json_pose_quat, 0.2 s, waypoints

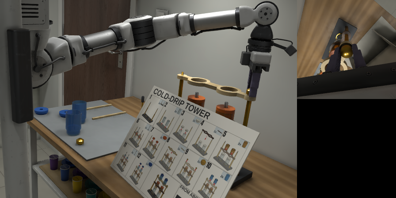R 724 -403 301, 0 0 -100, -86 -52 0, 27. Base. Camera -218 -710 548, 77 56 -30, 60 -79 8
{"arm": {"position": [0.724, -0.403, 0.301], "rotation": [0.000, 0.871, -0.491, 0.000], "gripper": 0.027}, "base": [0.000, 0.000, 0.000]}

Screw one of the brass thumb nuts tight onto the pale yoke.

{"arm": {"position": [0.723, -0.403, 0.301], "rotation": [0.001, 0.869, -0.496, 0.000], "gripper": 0.037}}
